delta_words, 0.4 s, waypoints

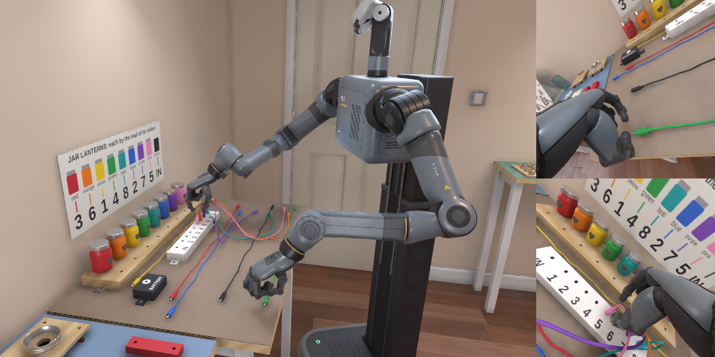R -245 525 1258, -4 100 0, -100 -4 2, 13, tips 24 25 123, 25 67 124, 6 44 75, -13 40 66. L -2 584 817, -1 100 0, 98 1 19, 7, tips 17 -29 107, 25 -63 109, 6 -44 75, -13 -40 67. Base. Camera 617, 0 31 95, 100 -1 0

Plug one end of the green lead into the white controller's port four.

R up 43 tipaway 0t500500500i500500500m500500500r500500500 L right 1 down 30 away 6 tipaway 0 open 1t500499500i500500500m500500500r500500499 B500500500
